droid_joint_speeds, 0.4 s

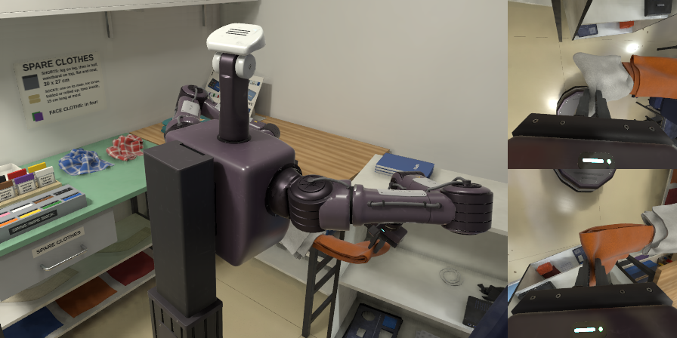R joints 103 59 -118 111 -53 6 -41, 471 -194 878, 12 31 -94, -6 95 30, 9. L joints 103 51 -118 116 -50 1 -29, 453 134 878, 14 -31 -94, -3 -95 31, 10. Torso joints 708. Base. Camera -570 -680 1661, 64 63 -43, 71 -71 2

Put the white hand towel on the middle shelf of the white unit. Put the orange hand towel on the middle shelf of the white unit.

[0.00, 0.00, 0.01, 0.00, 0.00, 0.00, 0.00, 0.95, -0.01, 0.00, 0.02, -0.01, -0.01, 0.00, -0.01, 0.95, -0.096, 0.000, 0.000, 0.000]
